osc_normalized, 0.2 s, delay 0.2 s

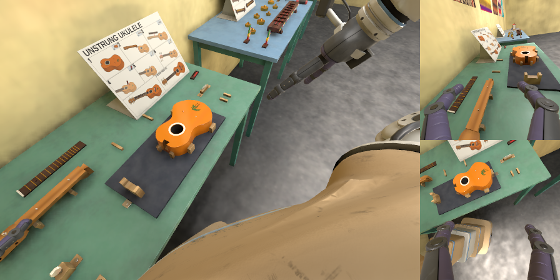R 261 -374 302, 39 20 -90, 10 -98 -17, 126, tips 0 -74 146, 0 74 147. L 374 299 168, 71 -65 -28, -70 -70 -14, 100, tips 0 59 146, 0 -58 147. Base. Head -31 54. Camera 78 -38 548, 50 -31 -81, -52 -85 0

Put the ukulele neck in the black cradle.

[0.000, 0.000, 0.000, 0.000, 0.000, 0.000, -1.00, 0.000, 0.000, 0.000, 0.000, 0.000, 0.000, 0.113, 0.047, -0.187, 0.082, 0.143, -0.130, -0.19, 0.000, -0.032, 0.000, 0.000, 0.042, 0.000, 0.000, 0.000, 0.000, 0.000, 0.000]
